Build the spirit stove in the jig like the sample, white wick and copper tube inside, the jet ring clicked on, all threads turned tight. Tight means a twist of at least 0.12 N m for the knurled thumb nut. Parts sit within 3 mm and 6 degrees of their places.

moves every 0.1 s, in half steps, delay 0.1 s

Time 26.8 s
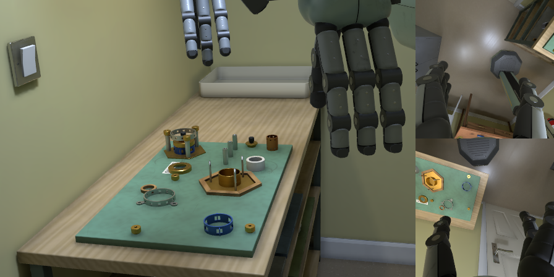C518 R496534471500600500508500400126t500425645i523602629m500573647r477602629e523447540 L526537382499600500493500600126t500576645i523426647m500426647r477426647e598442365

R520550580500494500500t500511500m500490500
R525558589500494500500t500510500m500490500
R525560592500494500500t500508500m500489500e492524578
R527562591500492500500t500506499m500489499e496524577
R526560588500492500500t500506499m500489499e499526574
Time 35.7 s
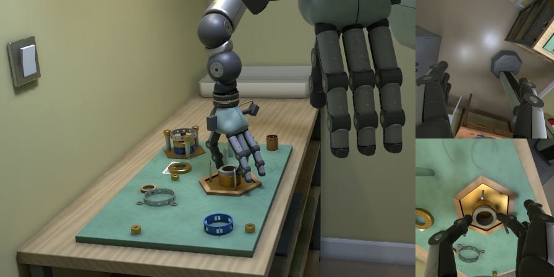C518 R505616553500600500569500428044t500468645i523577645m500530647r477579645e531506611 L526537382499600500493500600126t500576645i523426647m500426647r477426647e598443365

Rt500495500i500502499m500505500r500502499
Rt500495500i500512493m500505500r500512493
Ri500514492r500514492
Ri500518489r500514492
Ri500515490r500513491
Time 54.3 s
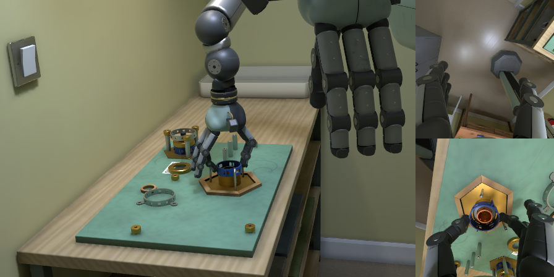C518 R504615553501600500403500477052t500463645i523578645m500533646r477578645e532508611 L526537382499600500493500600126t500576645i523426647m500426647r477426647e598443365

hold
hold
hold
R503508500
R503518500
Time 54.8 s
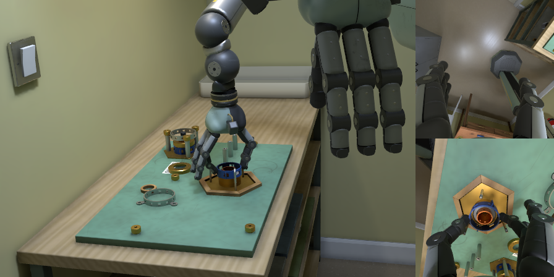C518 R504616553500600500403500477052t500463645i523578645m500533646r477578645e532509611 L526537382499600500493500600126t500576645i523426647m500426647r477426647e598443365

R501522501
R501518501
R503512500
R503508500
hold
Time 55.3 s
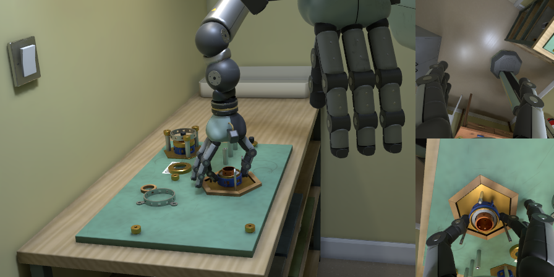C518 R504621553501600500403500477052t500463645i523578645m500533646r477578645e532512610 L526537382499600500493500600126t500576645i523426647m500426647r477426647e598443365

hold
hold
R501500501t500506499m500491498
Rt500501500m500499500
Rt500499500m500501500
Rt500499500
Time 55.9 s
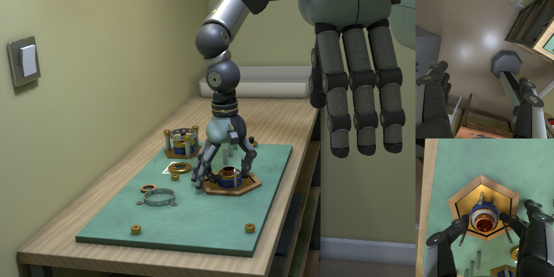C518 R504621553500600500403500477055t500462645i523578645m500535647r477578645e532512610 L526537382499600500493500600126t500576645i523426647m500426647r477426647e598443365

Rt500499500m500501500
Rt500499500
Rt500495500i500502499m500505500r500502499
Rt500492500i500513493m500507500r500513493
Rt500494500i500518489m500506500r500519489
Rt500498500i500519488m500503500r500519488
Ri500513491r500512491
Ri500508493r500508494
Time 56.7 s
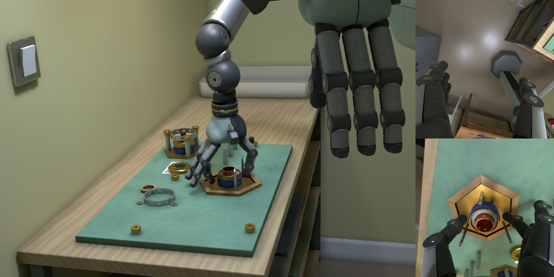C518 R504621553500600500403500477068t500456645i523593636m500542647r477594636e532512610 L526537382499600500493500600126t500576645i523426647m500426647r477426647e598443365

Rr500505496
Ri500502498
Ri500504496
Ri500504496
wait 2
R501482501t500497500m500504500
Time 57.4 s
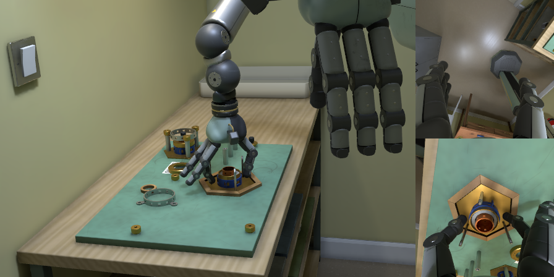C518 R504621553500600500403500477067t500457645i523598633m500542647r477602630e532512610 L526537382499600500493500600126t500576645i523426647m500426647r477426647e598443365

R501462501
R501442501i500504496m500503500r500500499
R496436504e506468511
R477448523i500506494r500501499e506470508
R457468542500500500500t500499500r500504496e511476512
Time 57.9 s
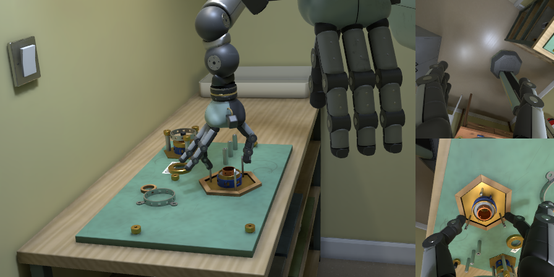C518 R503611553500600500403500477073t500454645i523598633m500545647r477600631e533507612 L526537382499600500493500600126t500576645i523426647m500426647r477426647e598443365

R440488559r500504496
R429504568i500504496
R426512571r500502498
R428520569
R433530563
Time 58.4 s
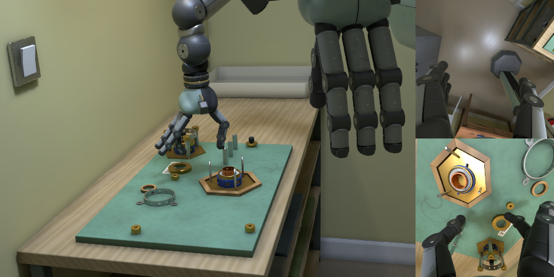C518 R487608569501600500403500477073t500454645i523599633m500545647r477600632e535504614 L526537382499600500493500600126t500576645i523426647m500426647r477426647e598443365

R444536554
R467538535i500504496
R485532516e485512484
R499518504
hold
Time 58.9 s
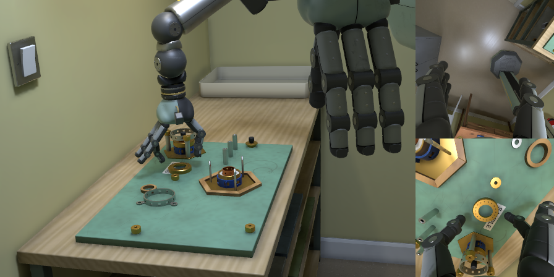C518 R474618580501600499403501477073t500454645i523598633m500545647r477599632e531508610 L526537382499600500493500600126t500576645i523426647m500426647r477426647e598443365

Ri500504496
hold
R501500501
R501510499
R501520496i500504496
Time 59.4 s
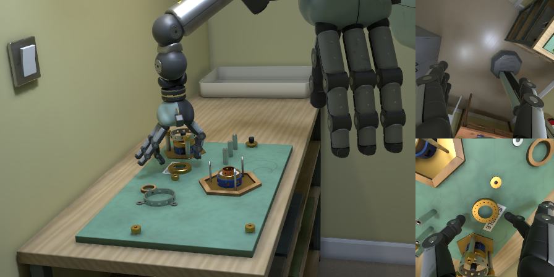C518 R474618580500600500403500477073t500454645i523598633m500545647r477599632e531508609 L526537382499600500493500600126t500576645i523426647m500426647r477426647e598443365

R500524497
R500522497
R501512499
R501502501i500504496
hold
